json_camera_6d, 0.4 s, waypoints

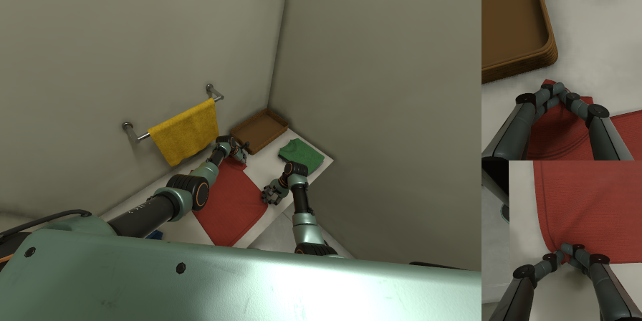R 132 197 790, -37 67 65, -63 -69 35, 0, tips 0 -5 146, 12 7 148, -12 19 145. L 17 -10 923, 36 29 89, 40 81 -42, 0, tips 0 4 146, 12 -4 148, -12 -11 147. Base. Head 5 57. Camera 790, 0 -54 -84
{"right": {"position": [0.132, 0.197, 0.790], "rotation": [-0.679, 0.279, -0.679, -0.632, -0.693, 0.348], "gripper": 0.000, "thumb": [0.000, -0.005, 0.146], "index": [0.012, 0.007, 0.148], "middle": [-0.012, 0.019, 0.145]}, "left": {"position": [0.017, -0.010, 0.923], "rotation": [0.844, -0.506, -0.178, 0.398, 0.813, -0.424], "gripper": 0.000, "thumb": [0.000, 0.004, 0.146], "index": [0.012, -0.004, 0.148], "middle": [-0.012, -0.011, 0.147]}, "base": [0.000, 0.000, 0.000], "head": [0.087, 0.995]}

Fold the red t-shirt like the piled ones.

{"right": {"position": [0.132, 0.200, 0.793], "rotation": [-0.681, 0.276, -0.679, -0.632, -0.690, 0.354], "gripper": 0.000, "thumb": [0.000, 0.024, 0.126], "index": [0.012, -0.022, 0.132], "middle": [-0.012, -0.002, 0.138]}, "left": {"position": [0.017, -0.005, 0.924], "rotation": [0.844, -0.508, -0.174, 0.398, 0.809, -0.433], "gripper": 0.000, "thumb": [0.000, 0.001, 0.145], "index": [0.012, 0.000, 0.146], "middle": [-0.012, -0.003, 0.147]}, "base": [0.000, 0.000, 0.000], "head": [0.088, 0.995]}
